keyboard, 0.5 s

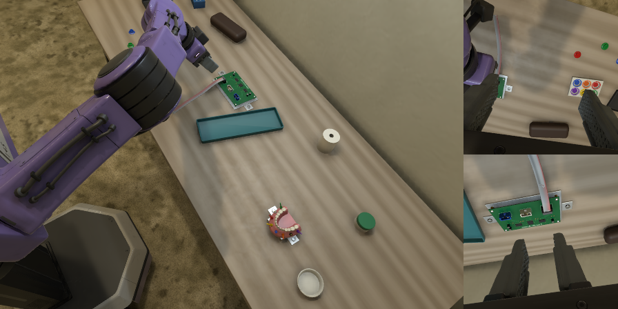R -11 602 667, 50 81 30, -52 0 85, 31. L -146 442 728, 0 100 0, -58 0 81, 94. Camera 728, 7 85 52, 100 -9 0

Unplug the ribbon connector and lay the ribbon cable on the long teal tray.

R> d25 f28 w24 k1 j2
